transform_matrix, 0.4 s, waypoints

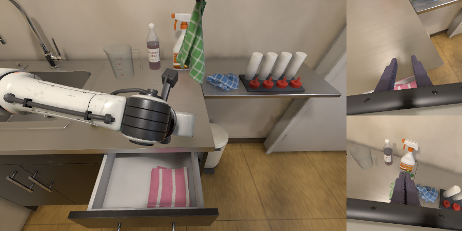R 681 -74 1289, 75 15 -64, 20 -98 1, 2. L 469 -3 1007, 63 -16 -76, -20 -98 4, 36. Base. Head 0 46. Camera 150 0 1371, 70 0 -72, 0 -100 0
right matrix: 0.629 0.197 0.752 0.681 0.132 -0.980 0.147 -0.074 0.766 0.007 -0.642 1.289; gripper: 0.002
left matrix: 0.750 -0.197 0.632 0.469 -0.123 -0.979 -0.160 -0.003 0.650 0.042 -0.758 1.007; gripper: 0.036
base: 0.000 0.000 0.000
head: 0.001 0.801

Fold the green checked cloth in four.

right matrix: 0.630 0.190 0.753 0.681 0.128 -0.982 0.141 -0.074 0.766 0.007 -0.643 1.289; gripper: 0.004
left matrix: 0.546 -0.269 0.793 0.504 -0.140 -0.963 -0.230 0.010 0.826 0.014 -0.564 1.037; gripper: 0.039
head: 0.001 0.799
